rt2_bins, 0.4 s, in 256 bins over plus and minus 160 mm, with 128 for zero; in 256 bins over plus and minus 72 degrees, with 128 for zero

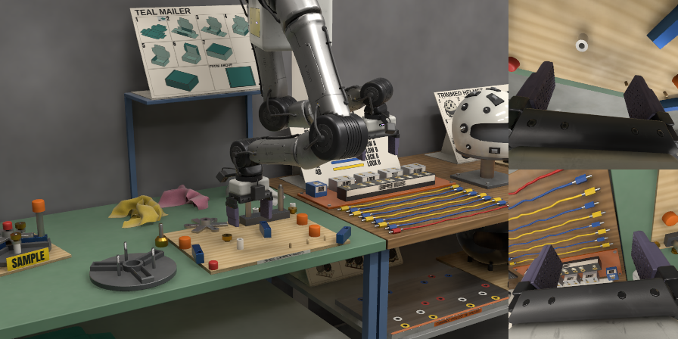R -253 1 222, -4 -4 -100, 96 26 -5, 94. L 128 145 99, 0 1 -100, -87 -49 0, 94. Base. Camera 313 1876 672, -11 -96 -25, -99 12 -2

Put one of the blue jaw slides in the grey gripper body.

0 128 128 128 128 128 128 0 128 128 128 128 128 128 0 86 111 107
